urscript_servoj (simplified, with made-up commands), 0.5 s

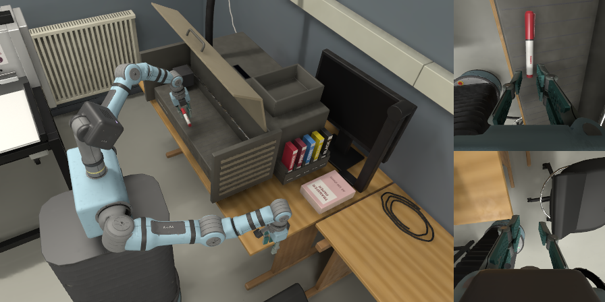R joints 72 12 38 4 -111 -10, 552 -312 867, 0 0 -100, 0 -100 0, 36. L joints -47 138 73 148 -45 -105, 470 478 892, 21 3 -98, 98 -1 21, 27. Torso joints 230. Camera 74 -864 2112, 29 62 -73, 92 -38 5
right: servoj([1.2639, 0.2015, 0.6668, 0.0628, -1.9323, -0.1704])
right: rq_move(179)
left: servoj([-0.8161, 2.4171, 1.2742, 2.5908, -0.7806, -1.8271])
left: rq_move(197)
set_torso([0.230])

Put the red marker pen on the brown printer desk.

right: servoj([1.2629, 0.2014, 0.6688, 0.0630, -1.9325, -0.1702])
left: servoj([-0.9441, 2.4397, 1.2169, 2.6869, -0.7105, -1.8921])
